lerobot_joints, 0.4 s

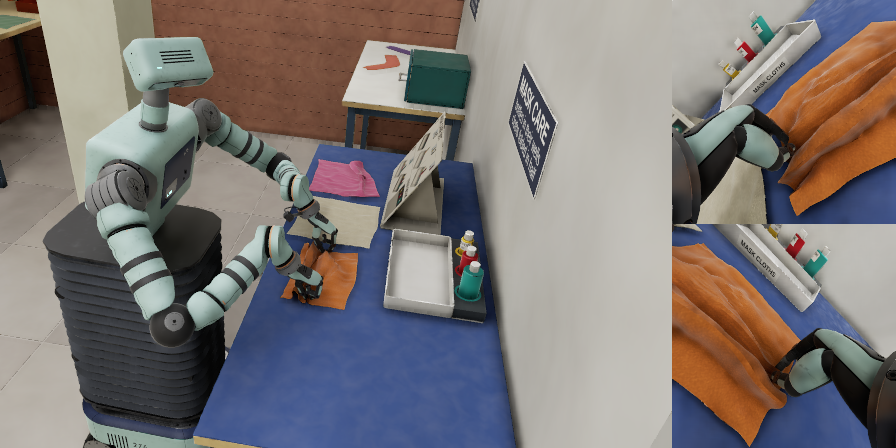R joints 44 41 -37 119 59 -105 92, 503 -128 10, -1 10 -100, 100 2 -1, 0, tips 13 32 102, 15 44 101, 6 37 56. L joints 51 37 -46 117 59 -109 104, 501 84 11, 0 -11 -99, -100 -2 0, 0, tips 15 -37 100, 14 -49 103, 6 -37 56. Torso joints 183. Base. Camera 685 -1183 911, -10 84 -53, 98 17 7
{"right_j1.pos": 43.7, "right_j2.pos": 40.6, "right_j3.pos": -37.2, "right_j4.pos": 118.6, "right_j5.pos": 59.2, "right_j6.pos": -105.0, "right_j7.pos": 92.3, "right_grip.pos": 0, "right_thumb_x.pos": 13.1, "right_thumb_y.pos": 32.4, "right_thumb_z.pos": 101.9, "right_index_x.pos": 14.7, "right_index_y.pos": 43.8, "right_index_z.pos": 101.3, "right_middle_x.pos": 5.6, "right_middle_y.pos": 36.7, "right_middle_z.pos": 55.7, "left_j1.pos": 50.7, "left_j2.pos": 37.2, "left_j3.pos": -45.8, "left_j4.pos": 116.6, "left_j5.pos": 58.6, "left_j6.pos": -109.1, "left_j7.pos": 104.5, "left_grip.pos": 0, "left_thumb_x.pos": 14.5, "left_thumb_y.pos": -37.0, "left_thumb_z.pos": 100.1, "left_index_x.pos": 14.3, "left_index_y.pos": -48.9, "left_index_z.pos": 103.0, "left_middle_x.pos": 5.5, "left_middle_y.pos": -36.9, "left_middle_z.pos": 55.7, "t1.pos": 182.8, "forward.pos": 0.0, "left.pos": 0.0, "turn_left.pos": 0.0}

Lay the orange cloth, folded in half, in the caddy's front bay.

{"right_j1.pos": 44.5, "right_j2.pos": 41.0, "right_j3.pos": -36.2, "right_j4.pos": 119.6, "right_j5.pos": 60.8, "right_j6.pos": -106.7, "right_j7.pos": 93.5, "right_grip.pos": 0, "right_thumb_x.pos": 15.3, "right_thumb_y.pos": 49.5, "right_thumb_z.pos": 96.1, "right_index_x.pos": 16.2, "right_index_y.pos": 33.0, "right_index_z.pos": 97.8, "right_middle_x.pos": 5.6, "right_middle_y.pos": 37.7, "right_middle_z.pos": 53.2, "left_j1.pos": 51.9, "left_j2.pos": 37.4, "left_j3.pos": -44.9, "left_j4.pos": 117.4, "left_j5.pos": 61.5, "left_j6.pos": -111.7, "left_j7.pos": 105.0, "left_grip.pos": 0, "left_thumb_x.pos": 15.3, "left_thumb_y.pos": -48.5, "left_thumb_z.pos": 96.7, "left_index_x.pos": 17.0, "left_index_y.pos": -32.5, "left_index_z.pos": 97.5, "left_middle_x.pos": 5.5, "left_middle_y.pos": -37.8, "left_middle_z.pos": 52.8, "t1.pos": 182.4, "forward.pos": -0.1, "left.pos": 0.2, "turn_left.pos": 0.0}
